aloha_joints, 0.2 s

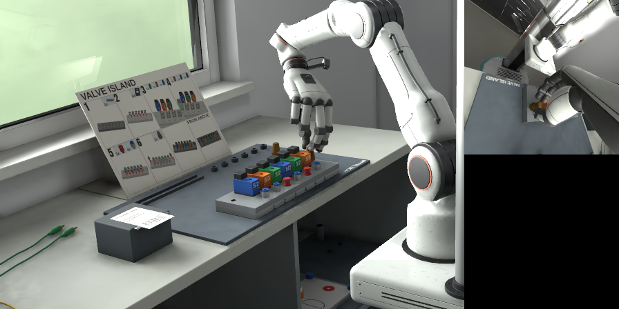R joints 27 33 74 -52 151 116, 506 -187 84, 3 21 -98, -88 47 7, 24, tips 21 44 176, 34 89 178, 9 89 178, -14 58 89, -31 56 81. Torso joints 403. Base. Camera -564 1422 656, 61 -74 -29, -78 -62 -8
[0.467, 0.582, 1.284, -0.908, 2.641, 2.019, 0.18, 0.021, 0.044, 0.176, 0.034, 0.089, 0.178, 0.009, 0.089, 0.178, -0.014, 0.058, 0.089, -0.031, 0.056, 0.081, 0.403, 0.000, 0.000, 0.000]

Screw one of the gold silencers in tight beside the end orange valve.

[0.374, 0.521, 1.319, -1.073, 2.562, 1.719, 0.17, 0.021, 0.045, 0.176, 0.034, 0.090, 0.178, 0.009, 0.089, 0.178, -0.014, 0.058, 0.092, -0.031, 0.056, 0.082, 0.403, 0.000, 0.000, -0.001]
